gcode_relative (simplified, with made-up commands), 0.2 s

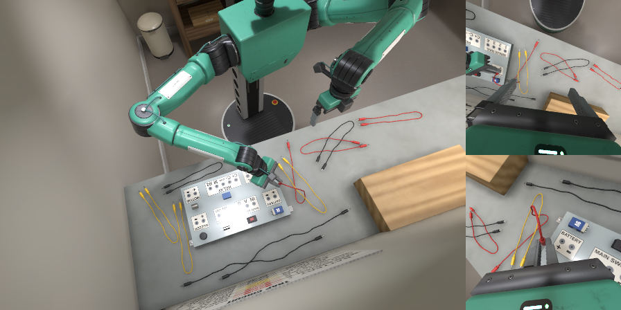R 627 -265 116, 45 42 -79, 53 -84 -14, 11. L 554 -47 346, 0 0 -100, 0 100 0, 110. Base. Camera 813 -467 1033, -38 10 -92, 46 88 -10

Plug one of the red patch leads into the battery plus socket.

T1 G91 G1 X13.7 Y-20.4 Z-9.2 A-2.1 B-7.1 C1.9 S0.2
